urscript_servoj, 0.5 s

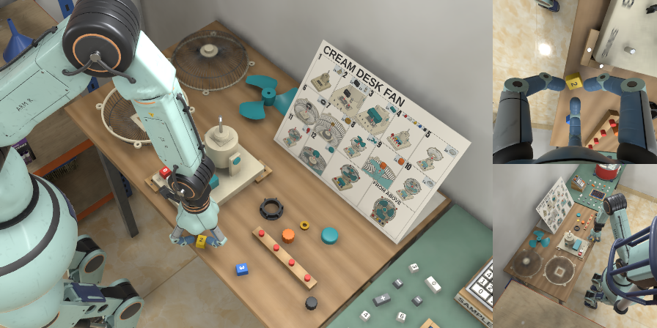R joints 44 38 125 23 13 -50, 255 -278 29, 0 -1 -100, 96 -28 0, 31, tips 0 -24 132, 20 11 132, -20 12 133. Torso joints 278. Base. Camera -75 -794 1168, 39 43 -81, 74 -67 0
servoj([0.7628, 0.6571, 2.1778, 0.4048, 0.2212, -0.8704])
rq_move(200)
set_thumb([0.000, -0.024, 0.132])
set_index([0.020, 0.011, 0.132])
set_middle([-0.020, 0.012, 0.133])
set_torso([0.278])
set_base([0.000, 0.000, 0.0000])

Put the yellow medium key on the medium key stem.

servoj([0.7681, 0.6340, 2.1823, 0.3857, 0.2435, -1.5158])
rq_move(199)
set_index([0.020, 0.012, 0.132])
